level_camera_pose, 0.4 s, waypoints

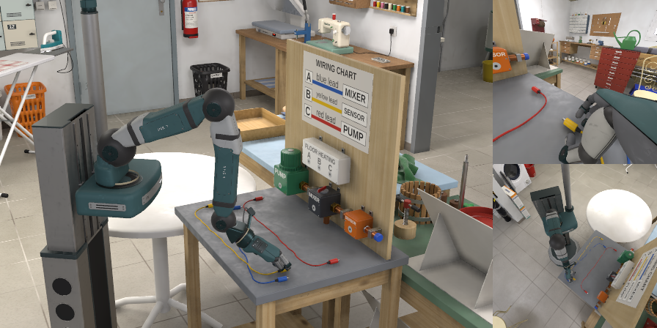R 99 1019 1772, 42 82 39, 67 0 -74, 21, tips 16 22 106, 17 72 108, 6 44 74. Base. Camera 1857, 0 36 93, 100 1 0
R525755693542582539567500426021t500500500i500500500m500500500 B500500500

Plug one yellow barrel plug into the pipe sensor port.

R527758691543582538567500425021i500499500
